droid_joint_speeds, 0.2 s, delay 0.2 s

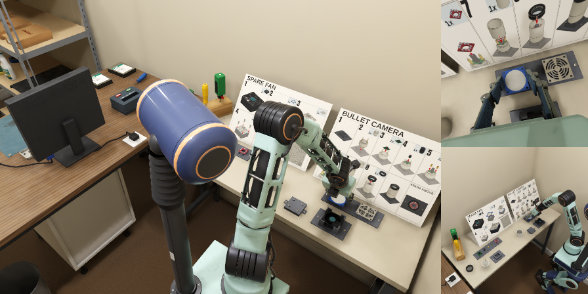R joints -20 25 -37 123 73 19 -75, 548 -93 37, 48 -3 -88, -5 -100 1, 59. Torso joints 249. Base. Camera -381 -215 1008, 61 44 -66, 58 -82 -1

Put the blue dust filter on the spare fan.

[-0.17, -0.09, -0.19, -0.02, -0.33, 0.07, 0.33, 0.60, 0.000, 0.000, 0.000, 0.00]
